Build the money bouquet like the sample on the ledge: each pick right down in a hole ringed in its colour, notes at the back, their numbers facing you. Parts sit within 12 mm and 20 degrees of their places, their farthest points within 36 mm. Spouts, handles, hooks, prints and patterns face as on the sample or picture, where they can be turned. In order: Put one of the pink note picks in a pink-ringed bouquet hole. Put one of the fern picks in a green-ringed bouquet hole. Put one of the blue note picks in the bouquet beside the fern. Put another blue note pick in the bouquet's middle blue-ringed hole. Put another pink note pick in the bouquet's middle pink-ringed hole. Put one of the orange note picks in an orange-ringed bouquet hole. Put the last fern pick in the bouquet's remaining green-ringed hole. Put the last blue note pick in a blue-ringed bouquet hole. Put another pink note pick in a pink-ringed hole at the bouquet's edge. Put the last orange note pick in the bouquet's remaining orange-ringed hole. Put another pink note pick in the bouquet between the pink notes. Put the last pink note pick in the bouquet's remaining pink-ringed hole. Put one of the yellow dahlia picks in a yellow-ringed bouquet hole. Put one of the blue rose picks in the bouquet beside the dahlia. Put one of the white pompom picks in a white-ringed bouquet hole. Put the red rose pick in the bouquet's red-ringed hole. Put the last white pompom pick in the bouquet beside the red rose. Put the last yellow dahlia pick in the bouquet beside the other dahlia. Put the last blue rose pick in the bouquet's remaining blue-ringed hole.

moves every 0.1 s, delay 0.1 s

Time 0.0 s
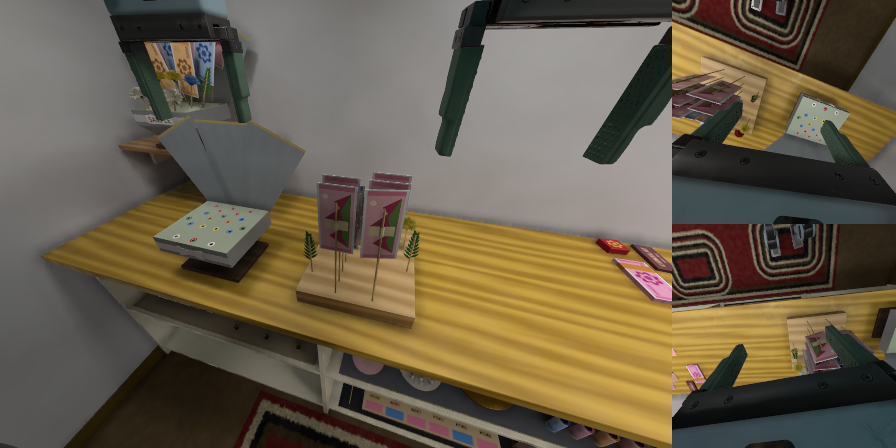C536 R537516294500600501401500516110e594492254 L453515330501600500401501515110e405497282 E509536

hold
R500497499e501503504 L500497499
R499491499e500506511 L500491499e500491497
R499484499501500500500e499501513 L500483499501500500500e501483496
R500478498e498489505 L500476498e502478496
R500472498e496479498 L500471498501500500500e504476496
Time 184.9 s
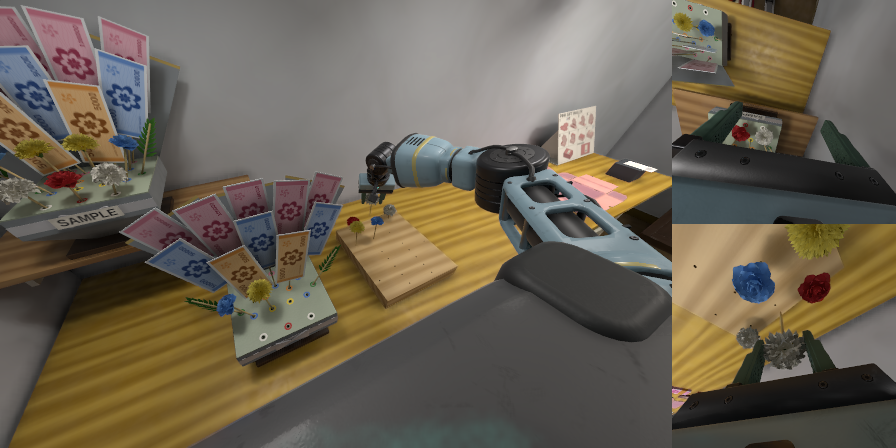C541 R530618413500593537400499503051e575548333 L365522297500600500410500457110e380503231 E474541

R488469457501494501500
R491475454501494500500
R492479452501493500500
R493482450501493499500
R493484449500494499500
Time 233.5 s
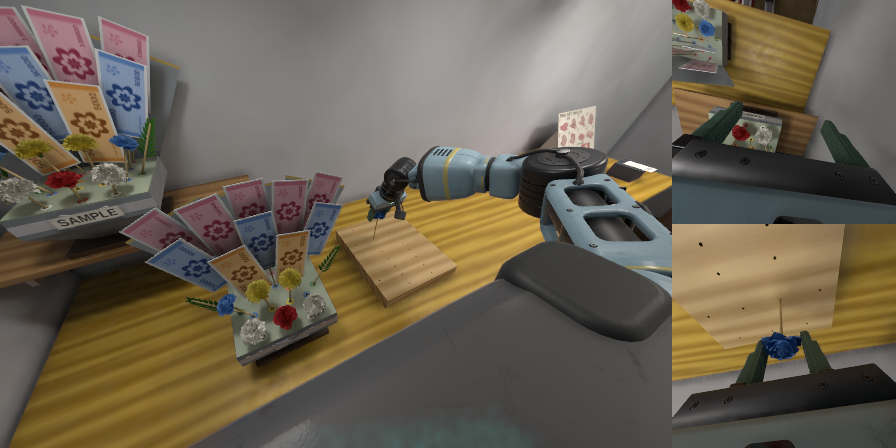C541 R533624400484594531410500456045e590549329 L365521297500600500410500457110e380503231 E474541

R498478497499501500500e504488498
R497477491499502501500e507487496
R494477482499503502500e511489494
R490476470497506504500e516490491
R485477460496508506500e518491489
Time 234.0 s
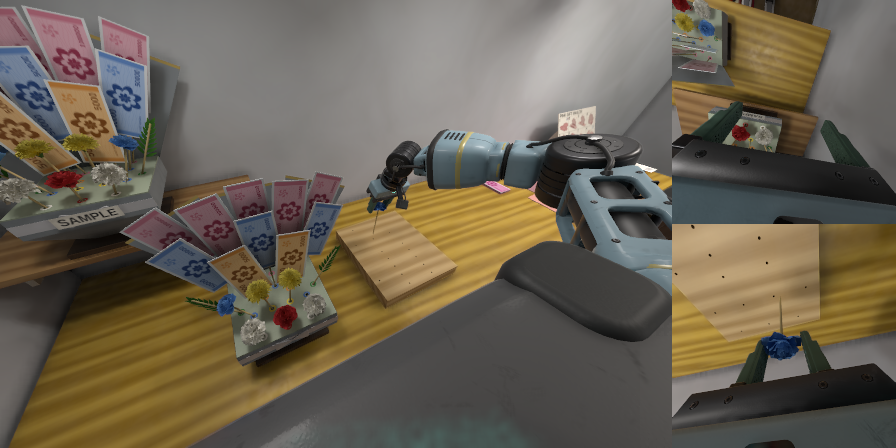C541 R531610392483594530408496461045e595542325 L365522297500600500410500457110e380503231 E474541

R483479454496509507500e518492489
R482481452495510507500
R482485450494510507500
R481483451495509507500
R480485450494509506500
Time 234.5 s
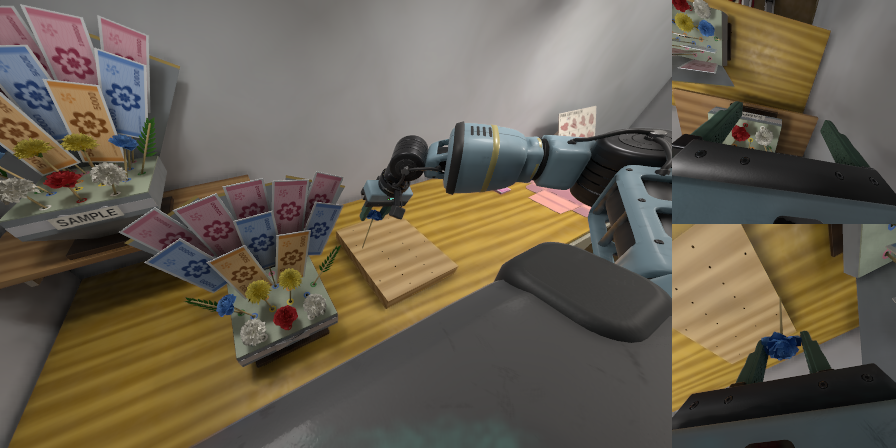C541 R522600368476593527404482477045e603539320 L365522297500600500410500457110e380503230 E474541

R478486450493510506500
R476487452493510506500
R473489454493510506500e491491505
R471492459494509506500e485490508
R471496467494508505500e480492511
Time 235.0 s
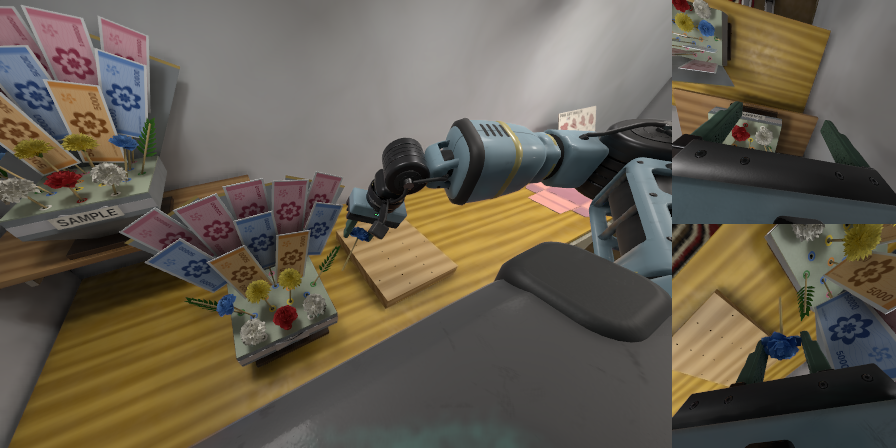C541 R507593340469593521405469500045e600535322 L365522297500600500410500457110e380503231 E474541

R473501477495506504500e478495512
R476504487496505503500
R479506495497503502500
R483509500498502501500
R487511501499502501500
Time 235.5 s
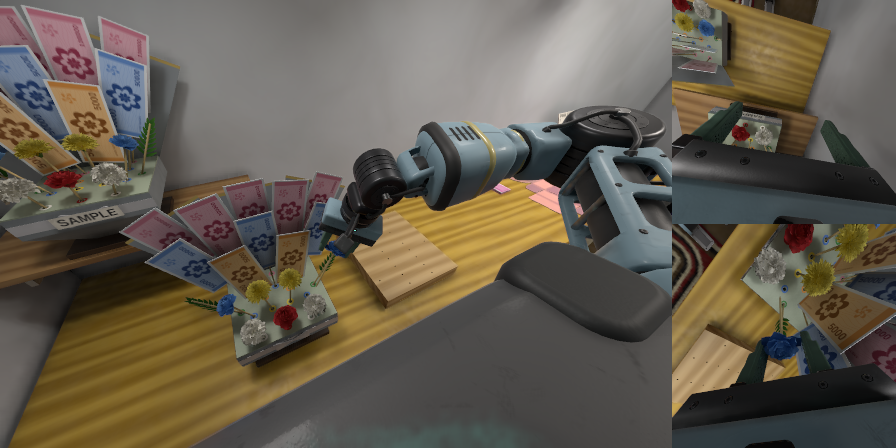C541 R495595334467593517407465510045e589534327 L365522297500600500410500457110e380503230 E474541

R490511501499501501500
R495507501
hold
hold
R499503499
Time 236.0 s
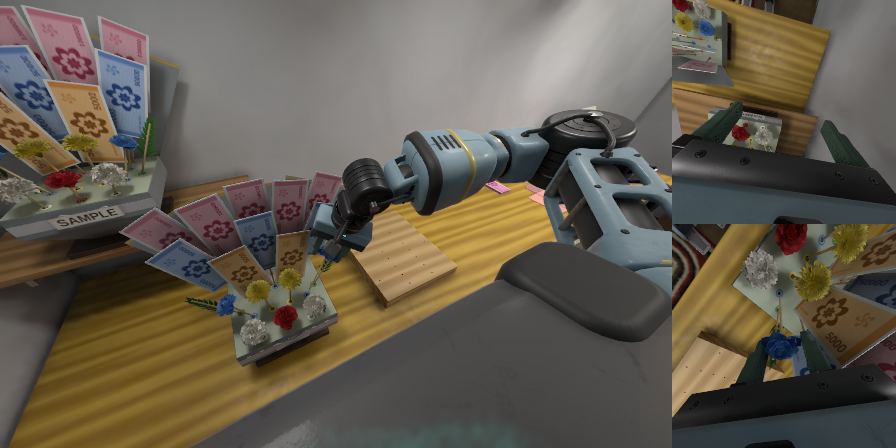C541 R492598334466593517407464511045e586535329 L365522297500600500410500457110e380503230 E474541

R497506499
R497508499
R497509499
R496510498
R496509499
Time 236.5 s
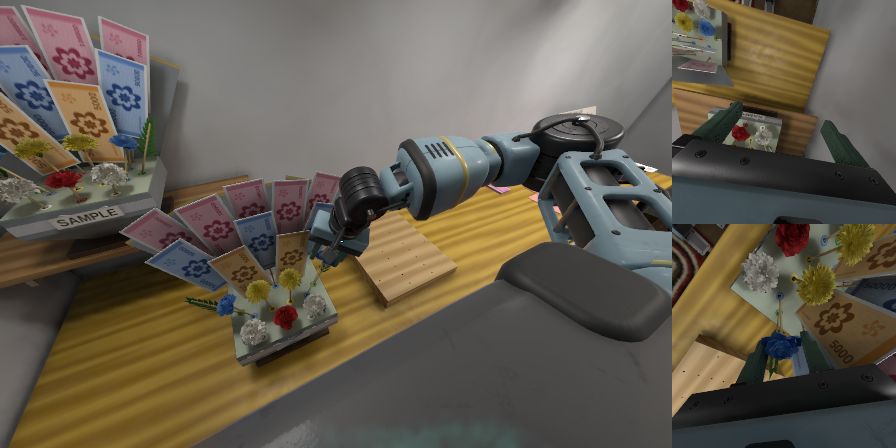C541 R490602333466593517407464511045e585537330 L365522297500600500410500457110e380503230 E474541

R498505499
R499503499
hold
hold
R498506499
R496510498
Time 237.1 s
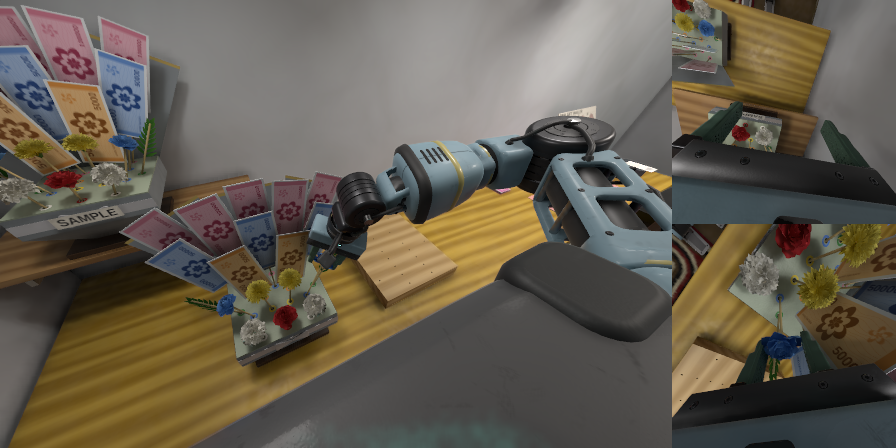C541 R490604333466593517407464511045e583538330 L365522297500600500410500457110e380503230 E474541

R494513498500500499500
R493514497
R493515497500500499500e487503504
R494514497500500499500
R496509498
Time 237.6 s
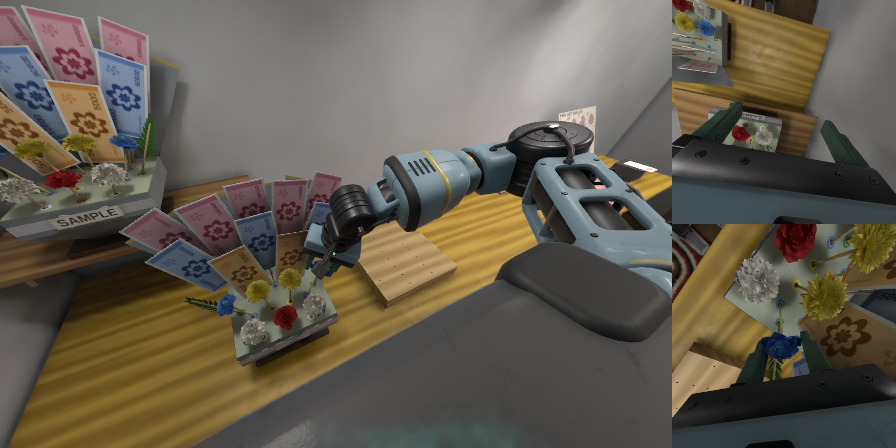C541 R486611332467593517407465511045e577540332 L365522297500600500410500457110e380503230 E474541

hold
R499504499
hold
R499504500500500499510
R500503500500500499505
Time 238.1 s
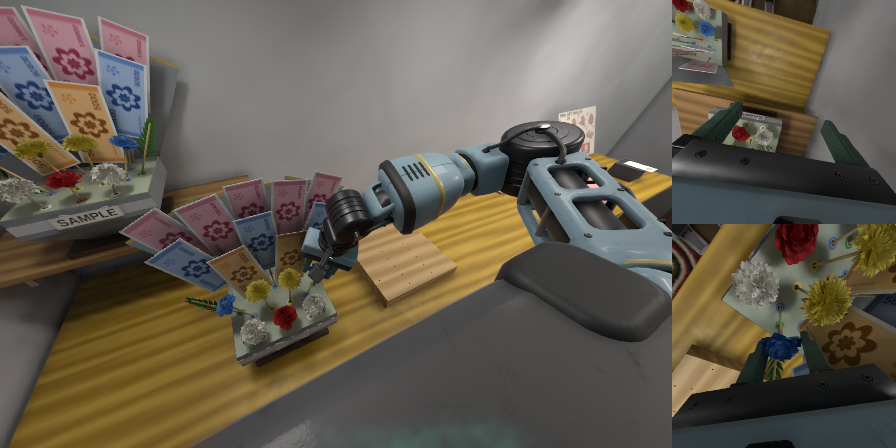C541 R486611331467593517407465511045e577540332 L365522297500600500410500457110e380503230 E474541

R500499500500500500500
R503488498
R507480496
R510477494499500499500
R511477492498500497500
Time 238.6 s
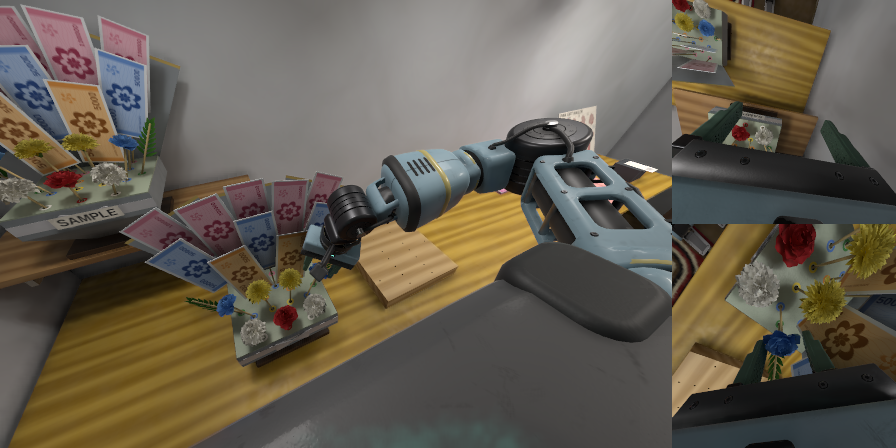C541 R487607330467593517407465511050e579538332 L365521297500600500410500457110e380503230 E474541

R512477490497500494500
R514479487496500491500
R515484484494501488500
R515489482492501486500e488484500
R516496482493501486500e488487500
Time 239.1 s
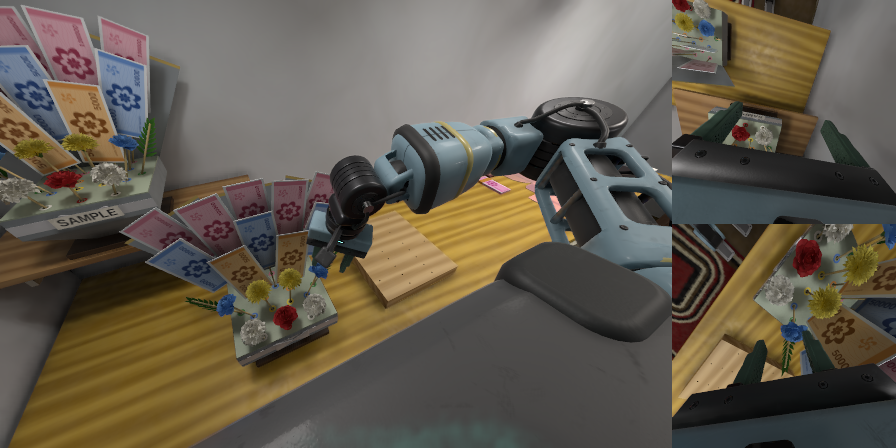C541 R495596324480597511403479514050e580531330 L365522297500600500410500457110e380503230 E474541

R515501483494501488500e490493501
R514506484496501492500
R512509487497500495500
R507506493
hold
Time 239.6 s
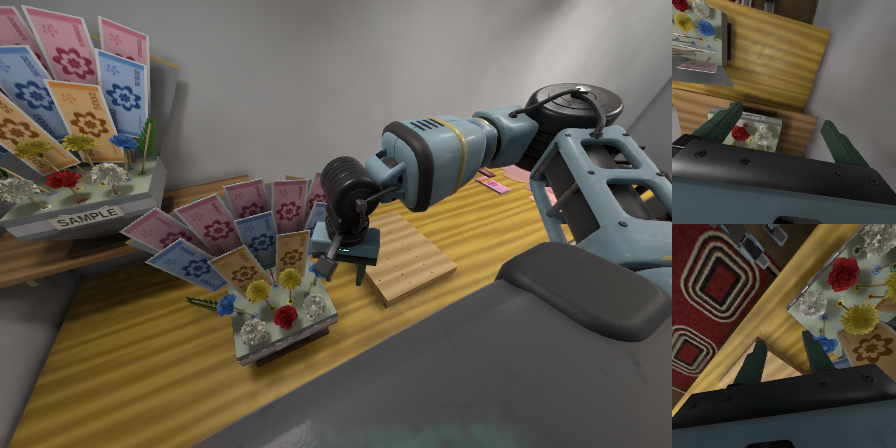C541 R502597315499600501401498516050e577528330 L365522297500600500410500457110e380503230 E474541

hold
hold
hold
hold
hold
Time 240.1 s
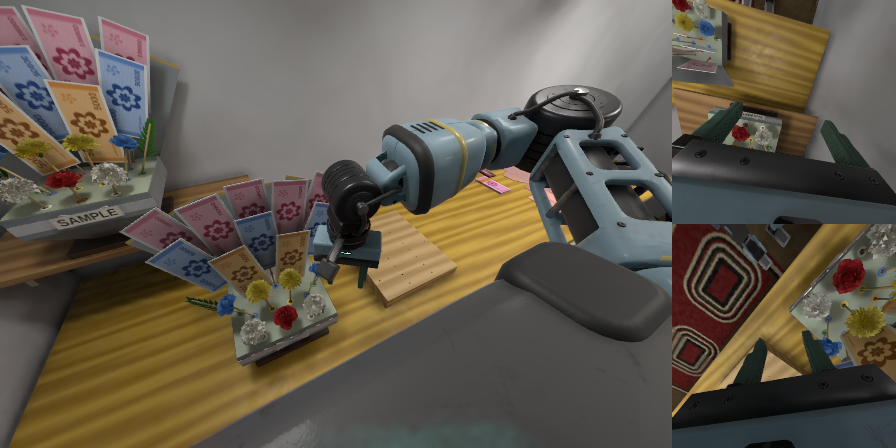C541 R503598315499600501401499516050e577528330 L365522297500600500410500457110e380503230 E474541

hold
hold
hold
hold
hold
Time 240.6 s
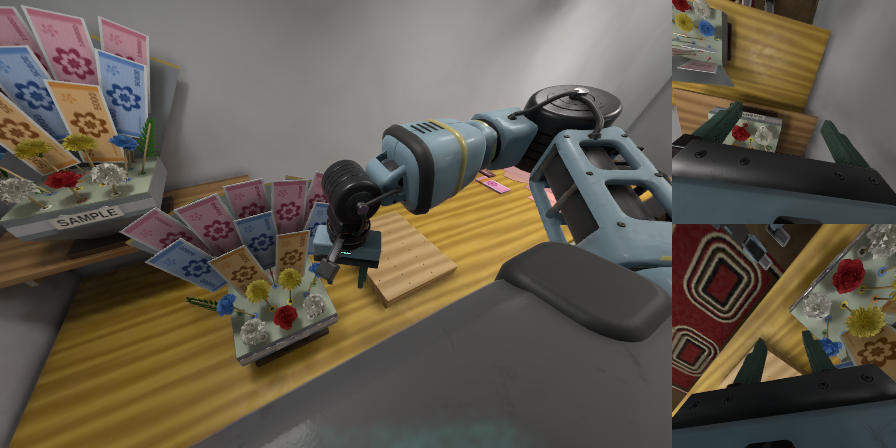C541 R503598315499600501401499516050e577528330 L365522297500600500410500457110e380503230 E474541

done
